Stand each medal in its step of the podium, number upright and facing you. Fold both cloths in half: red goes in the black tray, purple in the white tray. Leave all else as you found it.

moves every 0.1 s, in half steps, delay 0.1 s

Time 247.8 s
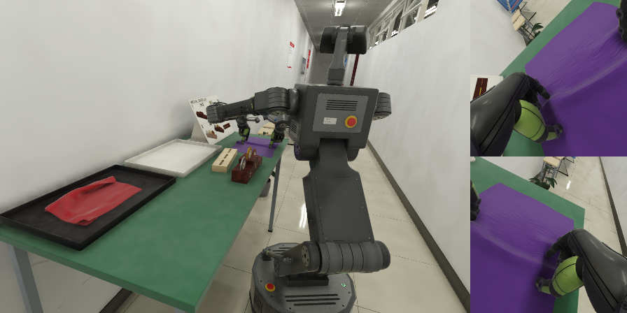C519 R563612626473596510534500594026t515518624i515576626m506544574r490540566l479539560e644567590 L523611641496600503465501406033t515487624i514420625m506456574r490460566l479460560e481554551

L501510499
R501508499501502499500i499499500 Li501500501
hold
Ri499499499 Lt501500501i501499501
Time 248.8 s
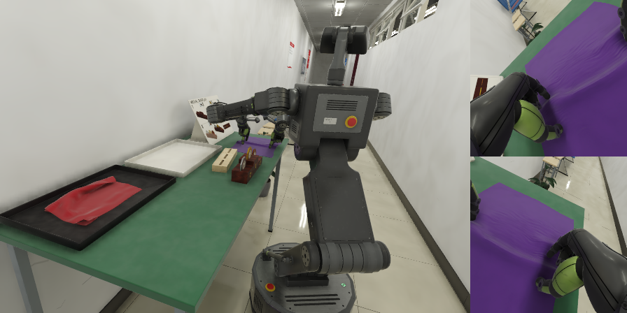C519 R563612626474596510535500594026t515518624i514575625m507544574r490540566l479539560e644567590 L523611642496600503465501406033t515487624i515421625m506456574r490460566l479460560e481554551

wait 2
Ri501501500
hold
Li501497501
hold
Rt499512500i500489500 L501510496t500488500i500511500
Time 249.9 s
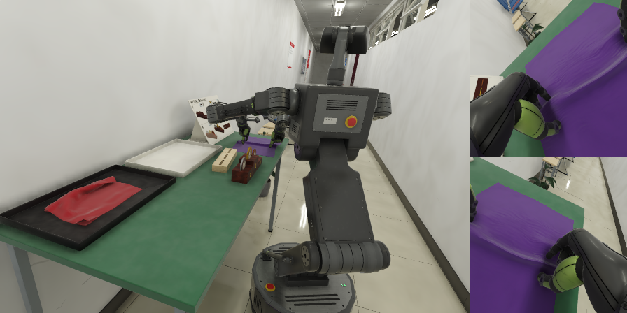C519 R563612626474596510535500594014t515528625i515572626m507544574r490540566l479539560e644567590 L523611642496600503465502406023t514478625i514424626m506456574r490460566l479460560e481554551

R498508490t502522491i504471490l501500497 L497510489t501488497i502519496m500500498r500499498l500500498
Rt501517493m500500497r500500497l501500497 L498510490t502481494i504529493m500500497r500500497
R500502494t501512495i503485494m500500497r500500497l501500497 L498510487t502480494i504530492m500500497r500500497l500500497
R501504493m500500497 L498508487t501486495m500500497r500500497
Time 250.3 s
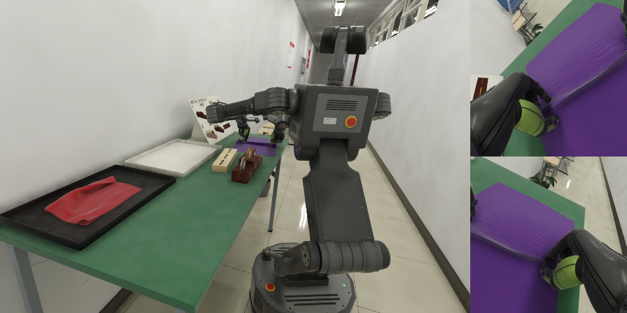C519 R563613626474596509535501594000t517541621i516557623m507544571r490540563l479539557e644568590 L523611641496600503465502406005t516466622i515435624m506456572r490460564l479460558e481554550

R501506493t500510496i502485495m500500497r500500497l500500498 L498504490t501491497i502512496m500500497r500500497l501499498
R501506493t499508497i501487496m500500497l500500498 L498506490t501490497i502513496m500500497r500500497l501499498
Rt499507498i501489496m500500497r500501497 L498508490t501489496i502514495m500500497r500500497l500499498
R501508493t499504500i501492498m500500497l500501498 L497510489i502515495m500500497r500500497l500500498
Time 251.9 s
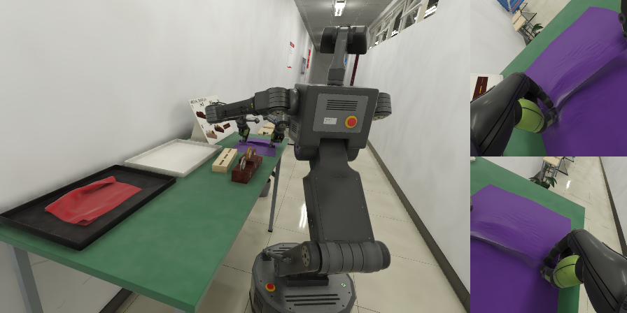C519 R563613625473596509535500594000t516540623i517557625m506544568r490542561l479540555e643568590 L523611640496600504465502406000t515461623i516444624m507456565r490458558l478459553e480554549

Rm500500497r500501497l500501498 L497510492r500500499
R503506494l500501498 Li502508497
R503504494m500501498r500501498 L497508492
R501502496l500500499 L497506492i501508497m500500499
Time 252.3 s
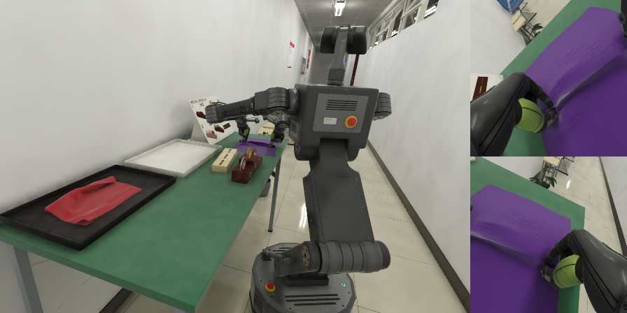C519 R563613625473596509535501594000t516541623i517556624m506544564r490542557l478542552e643568590 L522611640496600504465502406000t515461623i516444624m507455563r490457557l478458551e480554549

R501500496m500501499 L498504493
R501498496 L498502493r499499499
R501494496 L498498493
R503488497t500505499i501494498 L498490496
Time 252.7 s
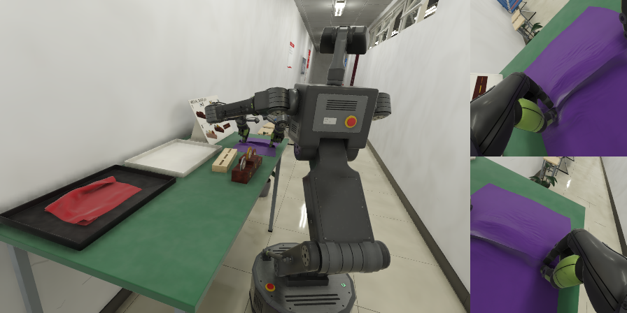C519 R563612625474596509535501594000t516540623i517555624m506545563r490543556l478542551e643568590 L522611639496600503465501406000t515461623i516444624m507455563r490457556l478458551e480554549

R503480500t500501500i500497499 L500482497
R503476500t499500500i500498500m500499502r500499501l501500501 L503476500
R503474497r500499502l501499502 L504472498
R503478497t500501500m500499503r500499502 L501478499
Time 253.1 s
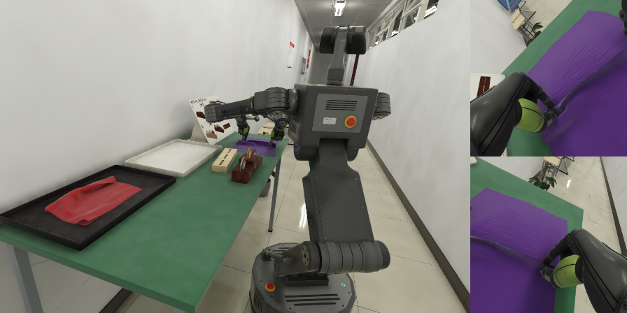C519 R563609625474596509535501594000t516540623i516556625m506544564r490542557l478541552e643566591 L522608639495600502465500406000t516460623i516445624m507455562r489457556l478458551e479553548

Rt500502500i500497499r500500502 L501488499
Rl500500501
hold
Rt500503499m500500501
hold
R501492499 L503492497
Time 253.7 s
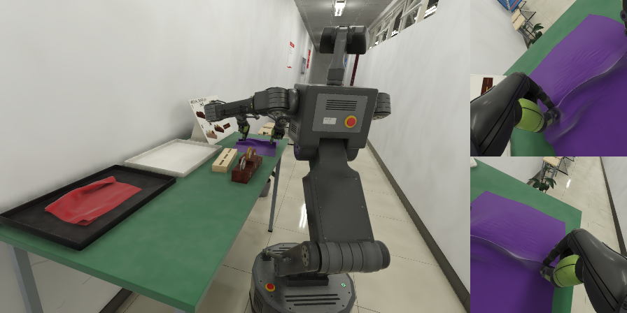C519 R563607625474596508535501594000t515540624i516555625m506544566r490542559l478541554e644566591 L522606639495600502465500406000t516460623i516445624m507455562r489457556l478458551e479552548

R503482500500498500500 L503482497500498500500
R506466500500496500500 L506466497500496500500
R508450500501494499500 L507450495500494500500
R510438498501492499500e509466517 L510436492500492500500
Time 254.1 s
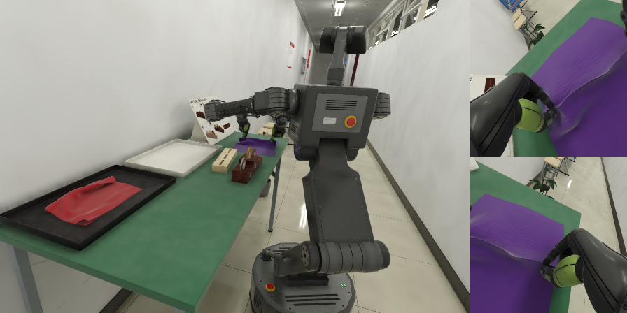C519 R563603625474596508534501594000t515540624i516555625m506544567r490542559l478541554e644564592 L522602639496600502466500406000t516460623i516445624m507455562r489457556l478458551e479551548

R513426498500490500500 L512424492500490500500
R518420498500490500500 L517420491500490500500
R522418496500490497500 L522418490500490500500
R527420497500488497500e525448517 L525418487500486500500
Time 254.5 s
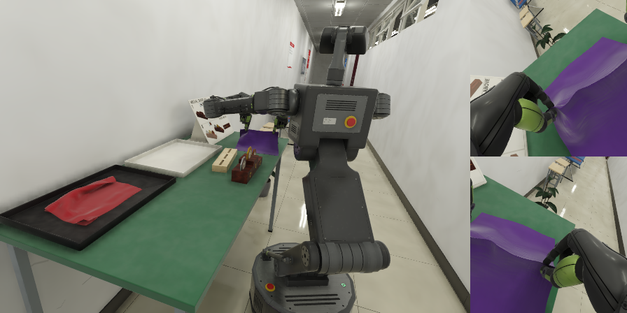C519 R565588625474596507527501596000t515540624i516555625m506544567r490542559l478541554e647557595 L524587637496600502473501404000t516460623i516445624m507455562r489457556l478458551e478546549

R531422501500484497500e539432519 L526420480500484500500
R536424505500480497500e546438515 L529422475500480500500
R540426507500478497500e553438510 L534424471499478501500
R544428505500478497500e558436507 L540426468499478501500e513468525
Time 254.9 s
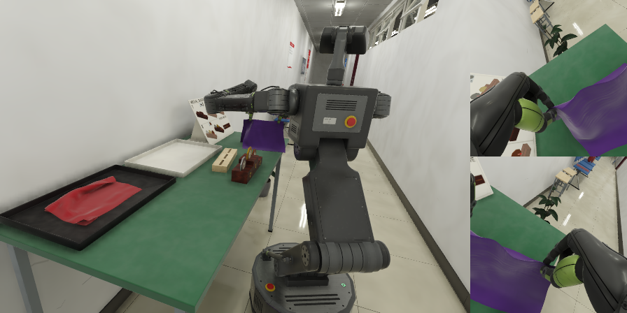C519 R572572625475597504516500599000t515540624i516555625m506544567r490542559l478541554e655545599 L530571633496600502485501401000t516460623i516445624m507455562r489457556l478458551e479541552

R547428505500478497500 L542428468500480500500
R543434504500480500500 L541434470500480500500
R537442504500482500500 L538440473499482499500
R530456503500486497500 L530454479499488499500
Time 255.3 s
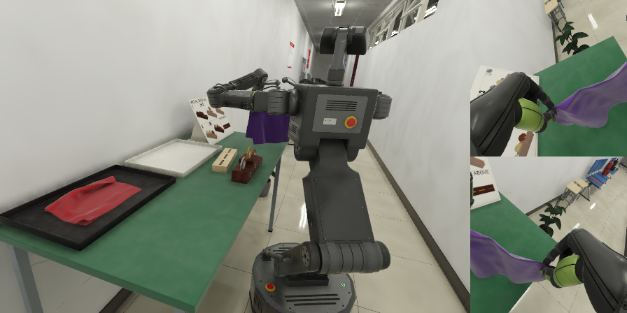C519 R581557627476597500500500600000t515540624i516555625m506544567r490542559l478541554e666534599 L538556627496600501501501400000t516460623i516445624m507455562r489457556l478458551e482534558

R521466500500490497500 L522466485500492500500
R513480498500494500500 L514480491499494501500
L507490495
R503498500
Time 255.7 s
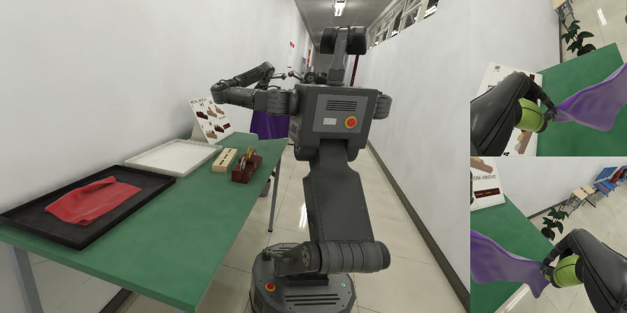C519 R586550627478597498492500600000t515540624i516555625m506544567r490542559l478541554e671531598 L543549623496600500508500400000t516460623i516445624m507455562r489457556l478458551e486530563

hold
hold
hold
hold
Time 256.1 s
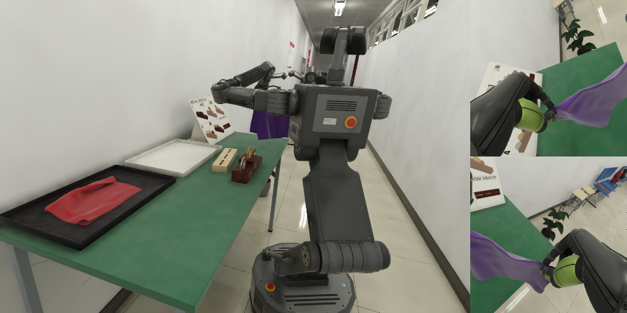C519 R586550627477597498491500600000t515540624i516555625m506544567r490542559l478541554e671531598 L543548623496600499508500400000t516460623i516445624m507455562r489457556l478458551e486530563

hold
hold
hold
hold
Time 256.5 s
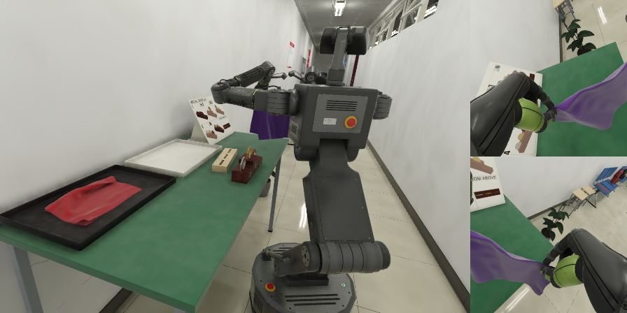C519 R586550627478597498492500600000t515540624i516555625m506544567r490542559l478541554e671531598 L543548623496600499508500400000t516460623i516445624m507455562r489457556l478458551e486530563

hold
hold
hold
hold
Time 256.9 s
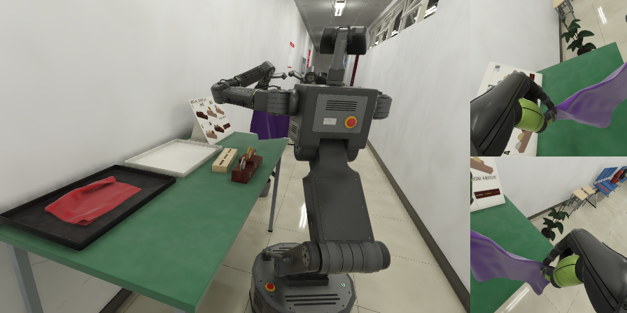C519 R586550627478597498492500600000t515540624i516555625m506544567r490542559l478541554e671531598 L543548623496600499508500400000t516460623i516445624m507455562r489457556l478458551e486530563

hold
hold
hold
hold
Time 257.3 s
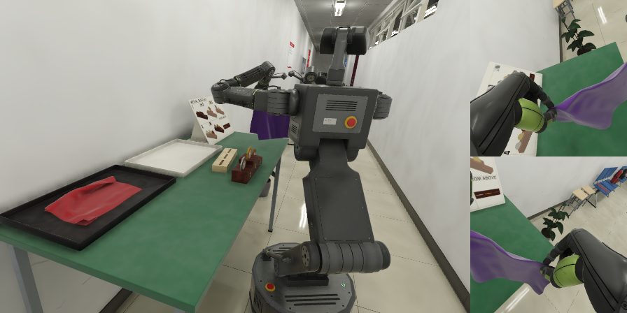C519 R586550627478597498492500600000t515540624i516555625m506544567r490542559l478541554e671531598 L543548623496600499508500400000t516460623i516445624m507455562r489457556l478458551e486530563

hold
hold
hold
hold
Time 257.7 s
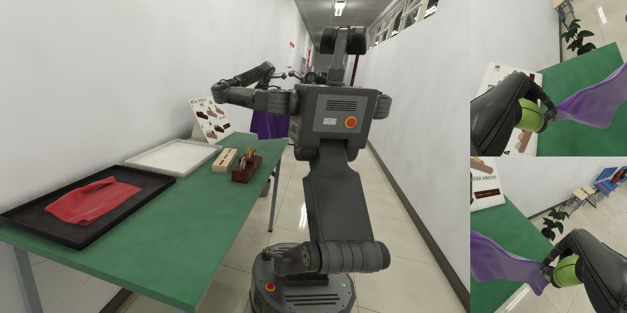C519 R586550627478597498492500600000t515540624i516555625m506544567r490542559l478541554e671531598 L543548623496600499508500400000t516460623i516445624m507455562r489457556l478458551e486530563

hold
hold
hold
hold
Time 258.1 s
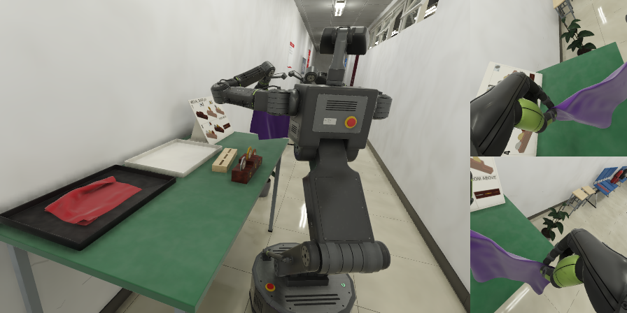C519 R586550627478597498492500600000t515540624i516555625m506544567r490542559l478541554e671531598 L543548623496600499508500400000t516460623i516445624m507455562r489457556l478458551e486530563

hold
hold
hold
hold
B500500504
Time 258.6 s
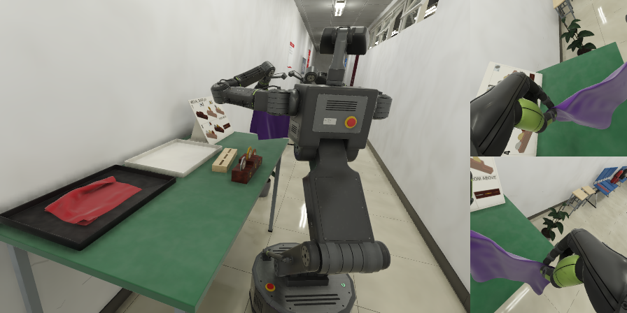C519 R586550627478597498492500600000t515540624i516555625m506544567r490542559l478541554e671531598 L543548623496600499508500400000t516460623i516445624m507455562r489457556l478458551e486530563

B501501512
B502501522
B502502531
B502502541
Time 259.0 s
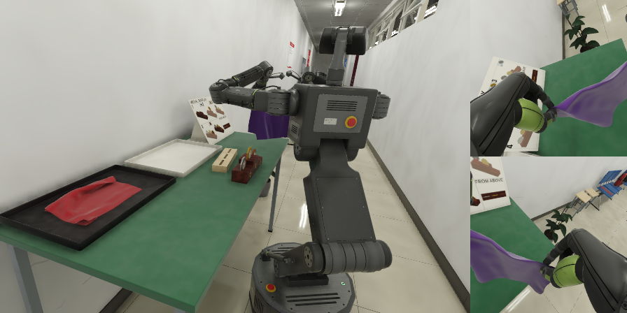C519 R580550627477597497487500599000t515540624i516555625m506544567r490542559l478541554e667531601 L537548621495600499513500401000t516460623i516445624m507455562r489457556l478458551e484530559

B503503549
B503503556
B504504563
B504504568
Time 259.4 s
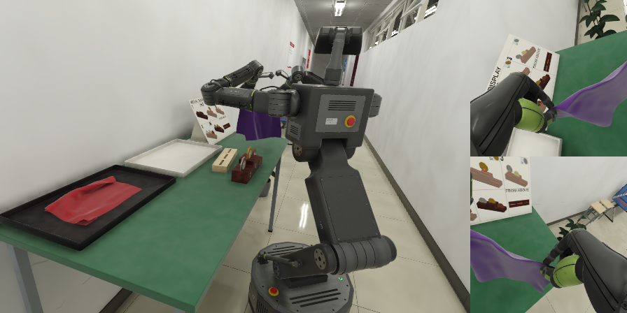C519 R560550623478597494472500596000t516540624i516555625m506544567r490542559l478541554e652531610 L519548611496600499528500404000t516460623i516445624m507455562r489457556l478458551e476530543

B505505573
B505505577
B505505580
B504505581
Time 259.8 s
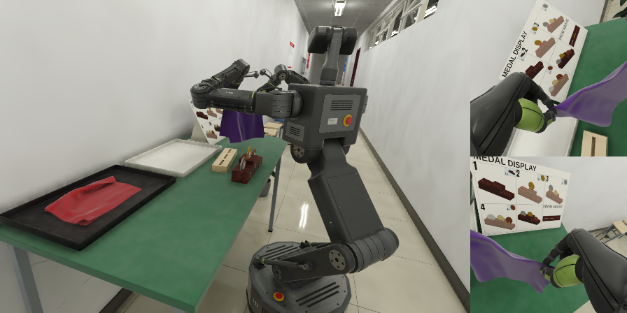C519 R533550613480597489451500587000t516540624i516555625m506544567r490542559l478541554e626531620 L495548592496600498549500413000t515460623i516445624m507455562r489457556l478458551e469530517

B504505582
L504496498501500501500 B505505581
B505504580
L503498500 B504504577
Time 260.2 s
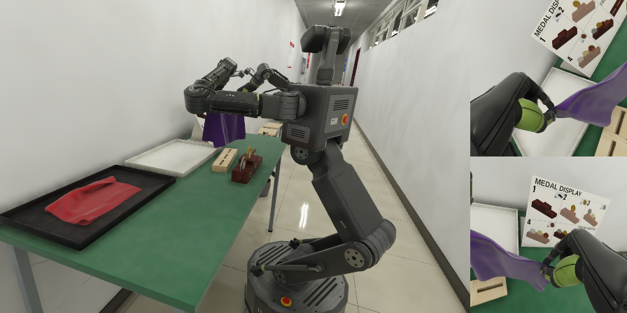C519 R507550595483597485432500573000t516540624i516555625m506544567r490542559l478541554e595531625 L475548565496600497568501427000t515460623i516445624m507455562r489457556l478458551e468530486

B504504572
B504504566
B504504560
B503503553
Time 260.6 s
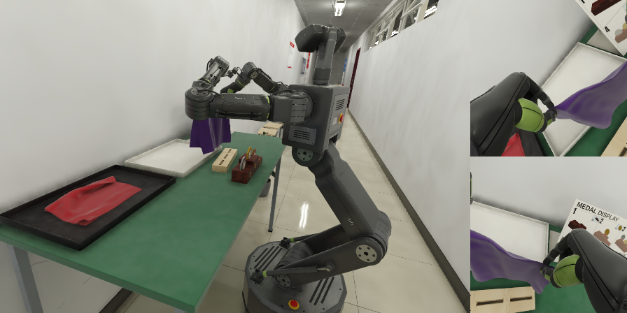C519 R488550574487597482418500557000t516540624i516555625m506544567r490542559l478541554e567531622 L464548538497600497582501443000t515460623i516445624m507455562r489457556l478458551e473530459

B503503546
B502502537
B502502529
B501501519
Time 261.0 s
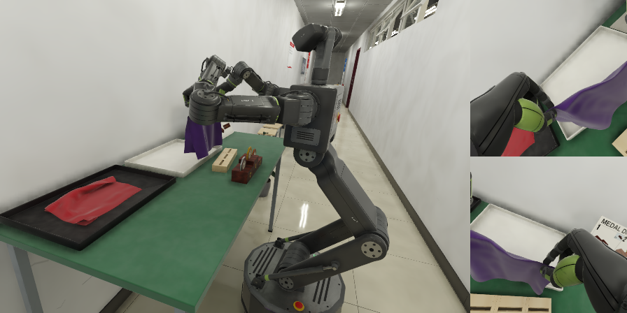C519 R479550560490597480411500546000t516540624i516555625m506544567r490542559l478541554e550531617 L459548521498600496589500454000t515460623i516445624m507455562r489457556l478458551e480530442

B501501510
hold
hold
hold
